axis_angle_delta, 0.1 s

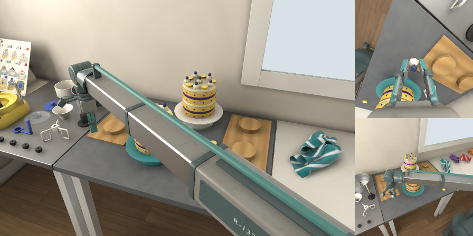R 850 -459 908, 0 0 -100, 59 -81 0, 26. Base. Camera 240 240 1523, 29 -78 -56, -94 -34 -1

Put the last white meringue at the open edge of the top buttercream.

position: -4.9 -2.9 4.5; rotation: 0.49 0.76 -0.43 0.2; gripper: 2.5
base: 0.0 0.0 0.0
